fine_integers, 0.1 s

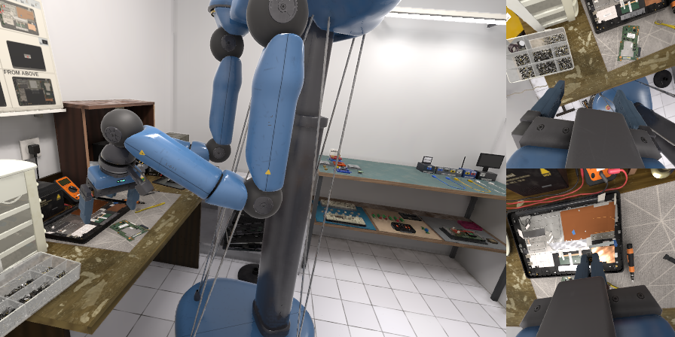R 467 -264 80, 28 -4 -96, -37 -92 -7, 8. L 402 89 186, 21 -29 -93, -82 -57 -1, 94. Base. Camera 273 712 491, -32 -90 -29, -95 31 10
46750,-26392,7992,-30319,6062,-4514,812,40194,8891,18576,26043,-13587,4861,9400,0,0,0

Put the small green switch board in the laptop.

50173,-22074,7576,-30152,6094,-3775,38,40211,8893,18565,26038,-13585,4860,9400,14,1,3
